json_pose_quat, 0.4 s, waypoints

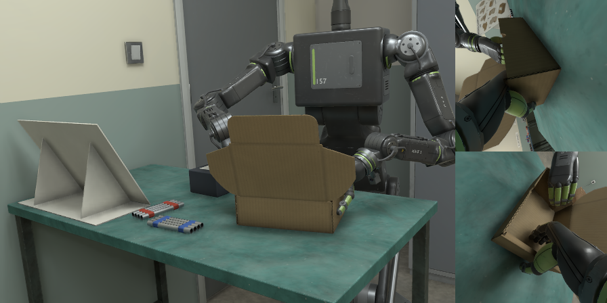R 527 -109 24, 14 -15 -98, -3 99 -15, 60, tips 15 9 125, 21 84 126, 4 84 125, -12 85 121, -28 87 109. L 529 100 37, 79 12 -60, -14 99 1, 9, tips 10 -35 123, 20 -60 123, 4 -58 124, -13 -59 121, -27 -61 109. Base. Camera 1549 375 399, -86 -46 -19, -46 88 -6
{"right": {"position": [0.527, -0.109, 0.024], "rotation": [0.069, -0.019, 0.995, -0.075], "gripper": 0.060, "thumb": [0.015, 0.009, 0.125], "index": [0.021, 0.084, 0.126], "middle": [0.004, 0.084, 0.125], "ring": [-0.012, 0.085, 0.121], "little": [-0.028, 0.087, 0.109]}, "left": {"position": [0.529, 0.100, 0.037], "rotation": [0.445, -0.062, 0.893, 0.034], "gripper": 0.009, "thumb": [0.010, -0.035, 0.123], "index": [0.020, -0.060, 0.123], "middle": [0.004, -0.058, 0.124], "ring": [-0.013, -0.059, 0.121], "little": [-0.027, -0.061, 0.109]}, "base": [0.000, 0.000, 0.000]}

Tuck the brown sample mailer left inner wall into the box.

{"right": {"position": [0.524, -0.111, 0.010], "rotation": [0.063, -0.023, 0.994, -0.091], "gripper": 0.066, "index": [0.024, 0.094, 0.125], "middle": [0.004, 0.083, 0.125], "ring": [-0.012, 0.084, 0.122]}, "left": {"position": [0.529, 0.101, 0.018], "rotation": [0.459, -0.047, 0.887, 0.028], "gripper": 0.000, "thumb": [0.010, -0.034, 0.123], "middle": [0.004, -0.059, 0.123]}}
